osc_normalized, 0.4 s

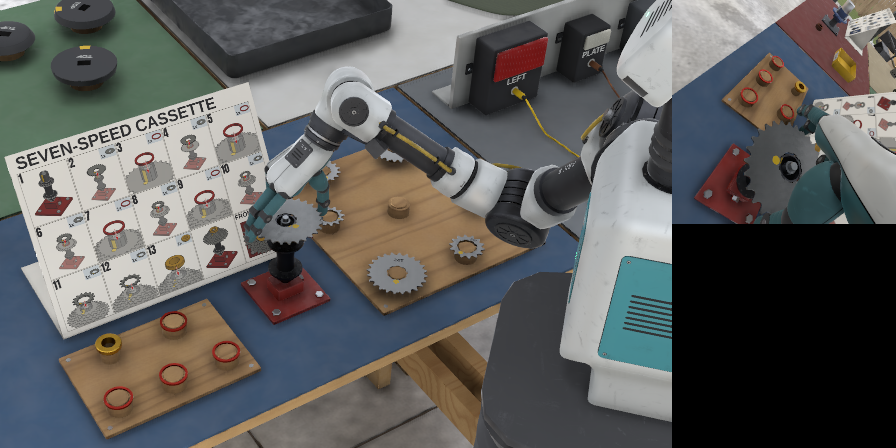R 495 -294 152, 0 -5 -100, 65 76 -4, 96, tips 16 -1 124, 26 138 103, 4 126 121, -10 41 66, -21 39 60. Base. Camera 120 1005 1296, 18 -74 -65, -97 -26 3

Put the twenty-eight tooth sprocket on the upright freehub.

[0.000, -0.001, -0.008, -0.038, -0.047, -0.001, -1.00, 0.000, 0.000, 0.000, 0.000, 0.000, 0.000, 0.000, 0.000, 0.000, 0.000, 0.000, 0.000, 0.000, 0.000, 0.000, 0.000, 0.000, 0.000]
